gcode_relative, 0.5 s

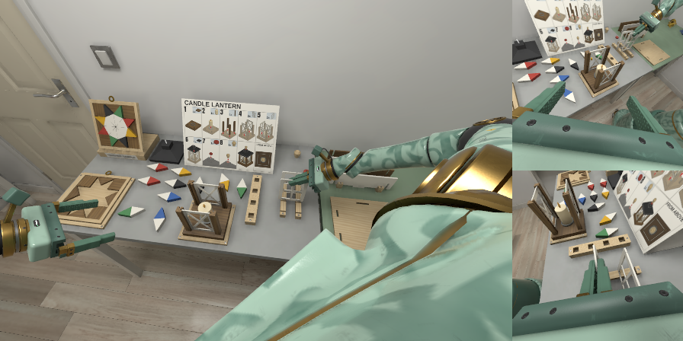R 366 -431 957, 59 52 -62, 68 -73 4, 2. L 505 99 1085, 7 -81 -58, -100 -8 -1, 110. Base. Head -38 49. Camera 84 -48 1544, 52 -40 -76, -61 -79 0

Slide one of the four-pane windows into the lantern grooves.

T1 G91 G1 X40.5 Y67.4 Z70.5 A0.3 B0.4 C-18.0 S0.2
